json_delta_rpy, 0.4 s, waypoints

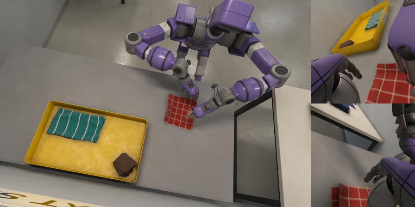R 450 -60 902, 5 7 -100, 54 84 9, 58, tips 15 -3 124, 15 96 125, 6 43 74, -10 40 66. L 569 -25 906, 4 -7 -100, -61 79 -8, 58, tips 15 3 125, 15 -96 125, 7 -44 74, -10 -41 66. Base. Camera 944 -300 1882, -37 5 -93, -17 98 12

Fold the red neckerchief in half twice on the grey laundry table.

{"right": {"position": {"x": -14.6, "y": 83.2, "z": -34.1}, "rotation": {"roll": 3.6, "pitch": -2.1, "yaw": 25.0}, "thumb": {"thumb_x": 0.1, "thumb_y": 0.2, "thumb_z": 0.0}, "middle": {"middle_x": -0.2, "middle_y": 0.0, "middle_z": -0.5}, "ring": {"ring_x": 0.0, "ring_y": 0.0, "ring_z": 0.1}}, "left": {"position": {"x": 49.6, "y": -32.0, "z": -37.5}, "rotation": {"roll": -3.5, "pitch": -3.5, "yaw": -25.8}, "grip": 0.61, "thumb": {"thumb_x": 0.1, "thumb_y": -0.1, "thumb_z": 0.0}, "middle": {"middle_x": 0.0, "middle_y": 0.0, "middle_z": 0.1}, "ring": {"ring_x": 0.0, "ring_y": 0.0, "ring_z": 0.1}}}
